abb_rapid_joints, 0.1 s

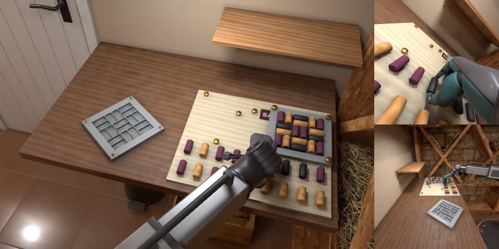R joints 46 89 172 27 -53 -40, 635 -489 891, 12 -2 -99, 96 -26 12, 23, tips 15 16 122, 15 73 123, 6 36 87, -9 32 78, -18 32 70. Torso joints 584. Base. Camera 42 -300 1725, 66 1 -75, 1 -100 0
MoveAbsJ [46.1,89.3,171.7,27.1,-53.1,-40.4], vmax, fine, tool0;
g_MoveTo 23.1;
Set_thumb [14.8,16.5,122.2];
Set_index [15.0,73.3,123.2];
Set_middle [6.5,35.9,86.9];
Set_ring [-8.7,31.5,78.2];
Set_little [-18.4,31.9,70.4];
Set_torso [584.0];
Set_base [0.0,0.0,0.0];

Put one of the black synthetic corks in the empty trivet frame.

MoveAbsJ [46.2,89.4,171.3,27.1,-53.2,-40.4], vmax, fine, tool0;
g_MoveTo 7.6;
Set_thumb [15.8,23.5,120.2];
Set_index [16.0,60.3,121.2];
Set_middle [6.5,33.9,82.9];
Set_ring [-8.7,30.5,74.2];
Set_little [-16.4,30.9,66.4];
